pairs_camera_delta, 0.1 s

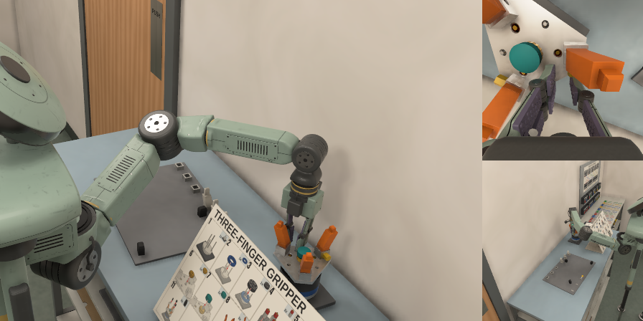R 133 193 1404, -8 85 52, -85 -33 42, 20. Base. Camera 1014, 9 -85 -52

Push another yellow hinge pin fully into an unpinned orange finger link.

position x=+0 y=+0 z=+0 rotation rx=-0.2 ry=-0.1 rz=+0.1 grip=+1 | base forward=+0 left=+0 turn_left=+0.0
